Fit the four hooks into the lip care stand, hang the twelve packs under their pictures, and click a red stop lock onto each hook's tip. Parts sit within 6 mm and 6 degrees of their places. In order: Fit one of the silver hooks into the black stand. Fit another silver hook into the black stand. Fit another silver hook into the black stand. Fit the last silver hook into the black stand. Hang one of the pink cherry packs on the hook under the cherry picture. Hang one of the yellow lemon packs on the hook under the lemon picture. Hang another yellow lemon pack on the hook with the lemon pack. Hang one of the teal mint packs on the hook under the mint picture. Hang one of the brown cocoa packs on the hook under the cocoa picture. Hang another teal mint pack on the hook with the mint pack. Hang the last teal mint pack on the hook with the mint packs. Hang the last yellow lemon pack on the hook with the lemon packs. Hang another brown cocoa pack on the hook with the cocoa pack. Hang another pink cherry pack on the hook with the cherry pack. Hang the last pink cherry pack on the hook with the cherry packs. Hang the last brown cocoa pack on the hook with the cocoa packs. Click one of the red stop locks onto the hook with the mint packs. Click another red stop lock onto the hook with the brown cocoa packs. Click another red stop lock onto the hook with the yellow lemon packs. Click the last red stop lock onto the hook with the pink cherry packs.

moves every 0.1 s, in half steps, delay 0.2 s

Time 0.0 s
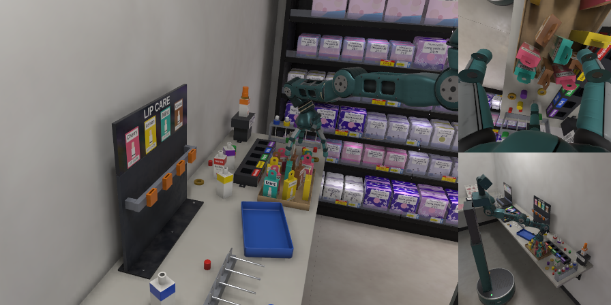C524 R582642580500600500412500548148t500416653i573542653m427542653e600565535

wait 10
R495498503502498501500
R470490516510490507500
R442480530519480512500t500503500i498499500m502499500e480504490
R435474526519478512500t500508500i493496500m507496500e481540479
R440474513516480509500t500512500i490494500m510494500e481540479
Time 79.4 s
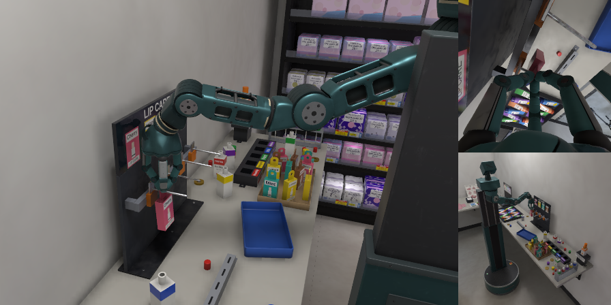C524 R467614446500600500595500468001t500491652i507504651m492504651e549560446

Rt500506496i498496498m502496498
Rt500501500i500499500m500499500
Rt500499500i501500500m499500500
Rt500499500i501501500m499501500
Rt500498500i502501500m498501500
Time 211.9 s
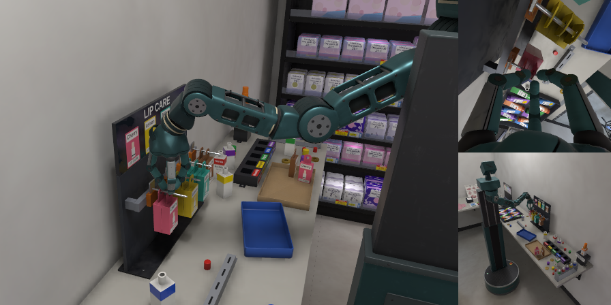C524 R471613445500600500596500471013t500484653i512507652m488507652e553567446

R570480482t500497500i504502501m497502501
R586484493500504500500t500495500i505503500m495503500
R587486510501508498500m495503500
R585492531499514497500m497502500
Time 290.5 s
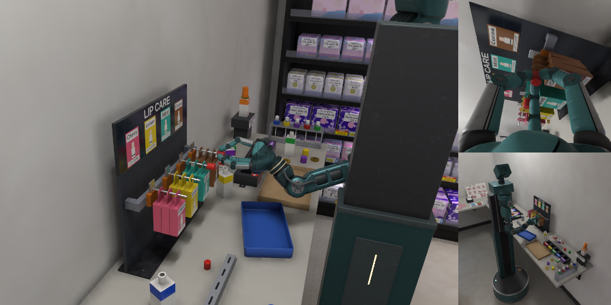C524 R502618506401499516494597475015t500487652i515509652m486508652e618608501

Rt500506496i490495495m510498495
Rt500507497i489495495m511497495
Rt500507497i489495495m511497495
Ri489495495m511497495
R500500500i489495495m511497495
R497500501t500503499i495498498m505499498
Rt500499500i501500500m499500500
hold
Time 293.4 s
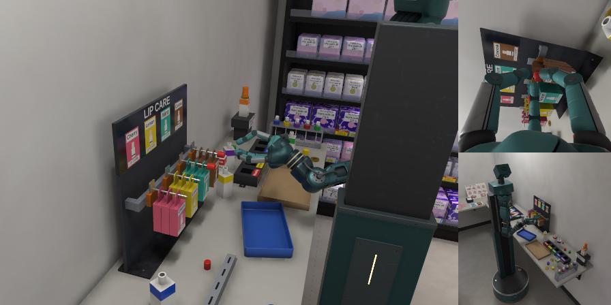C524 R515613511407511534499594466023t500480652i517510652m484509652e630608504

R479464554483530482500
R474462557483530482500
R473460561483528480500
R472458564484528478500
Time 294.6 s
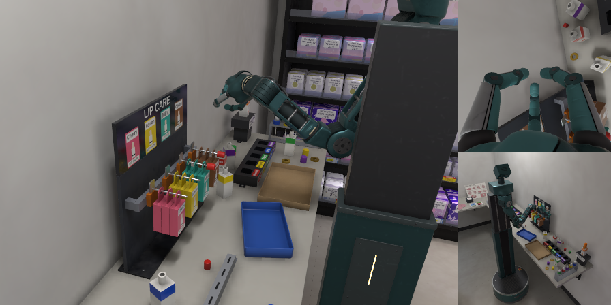C524 R499589551452563561507572431024t500480652i518510652m483510652e588601502

R474452569476516476500
R477454566476516476500
R483456562476514476500
R485458556477512478500
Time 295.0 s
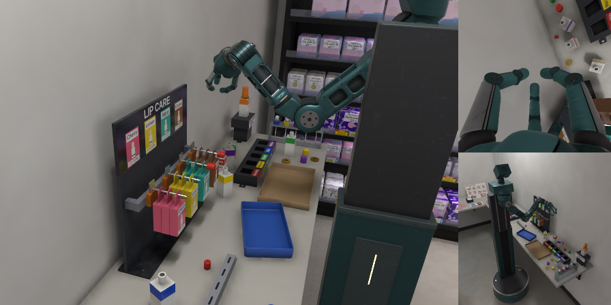C524 R494578568476582552509555417024t500480652i518510652m483510652e561580514

R489462549481510481500
R491468541482508484500
R494474532485506487500
R497480524490504491500
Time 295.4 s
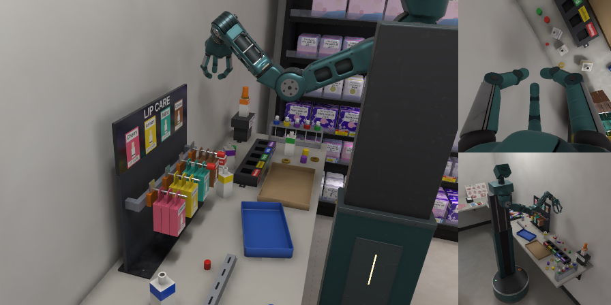C524 R492571579493592539510540409024t500480652i518510652m483510652e550561524

R498490512495502496500
R499496504
hold
hold
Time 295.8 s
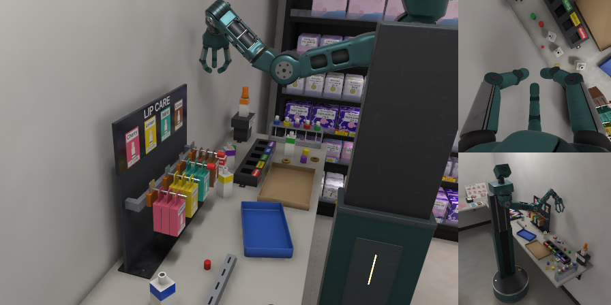C524 R491568582498594534510534407024t500480652i518510652m483510652e548555527

B501500500
B510500500
B525500500
B538500500
B542500500
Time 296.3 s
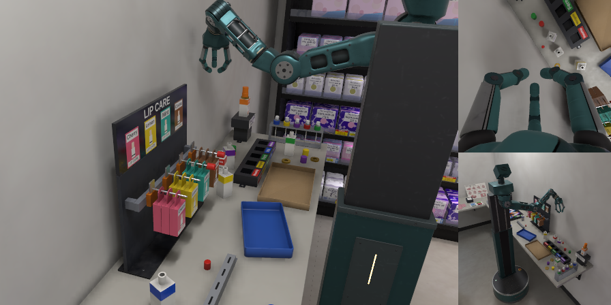C524 R491568583498594535509535407024t500480652i518510652m483510652e549555532

B535500500
B520500500
hold
R494494473503500499500
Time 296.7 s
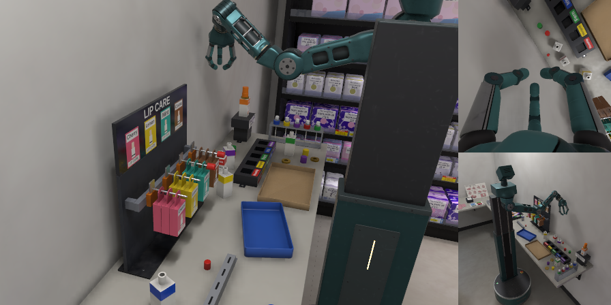C524 R497569602497594534509534406024t500480652i518510652m483510652e553555546

R495494475
hold
hold
hold
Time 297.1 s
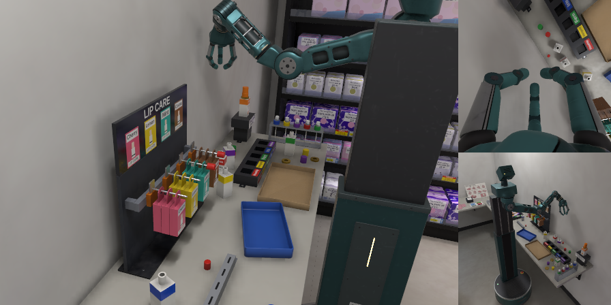C524 R496568597498594535510535407024t500480652i518510652m483510652e553555545

hold
hold
hold
hold
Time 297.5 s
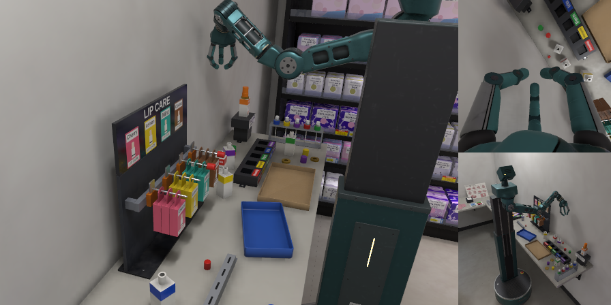C524 R497568601498594534509534407024t500480652i518510652m483510652e553555545

R501504503
R504512508e500512500
R503522505e500522500
R500530500e499532502
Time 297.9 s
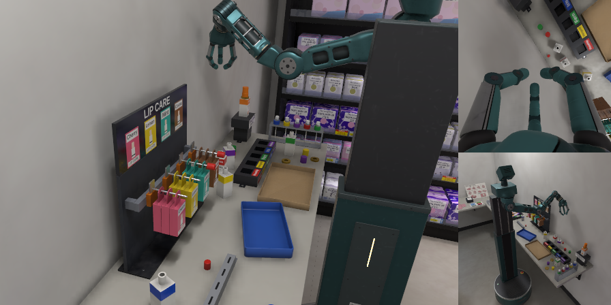C524 R496569599498594535509535407024t500480652i518510652m483510652e553556545

R499538497e500538500
R499546497e502544501
R500552500e503546499
R502548501e503544499
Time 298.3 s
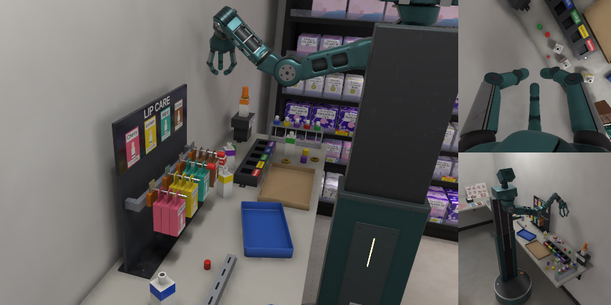C524 R496576600498594535509535407024t500480652i518510652m483510652e553563545

R502538501e500538500
R500534500e498536499
R501536498e499538502
R500538500e500538500
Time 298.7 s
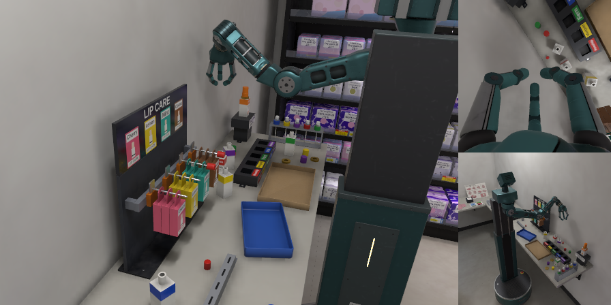C524 R497586600498594535509535407024t500480652i518510652m483510652e553572545

R500538500e500538500
R502538501e500538500
R502536501e500538500
R500536500e500538500
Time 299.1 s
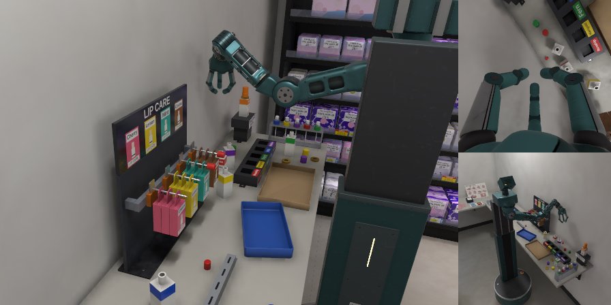C524 R496594600498594535509535407024t500480652i518510652m483510652e553581545

R500540500e500540500
R500540500e500540500
R500538500e500540500
R500538500e500540500
